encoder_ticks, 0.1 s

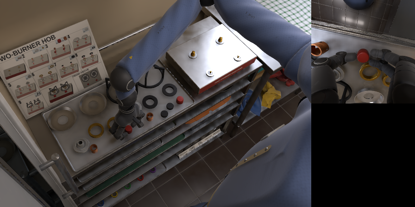R joints 88 13 -113 106 -68 -9 95, 623 63 15, 0 0 -100, 6 100 1, 32, tips 0 -28 159, 15 27 160, -15 27 160. Torso joints 835. Base. Camera 143 457 1229, 34 -40 -85, -71 -70 4
3050,2201,766,3253,1274,1951,3125,32,0,-28,159,15,27,160,-15,27,160,835,0,0,2048

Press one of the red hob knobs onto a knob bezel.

3050,2201,766,3254,1274,1951,3125,21,0,-21,159,15,23,160,-15,22,160,835,0,0,2048
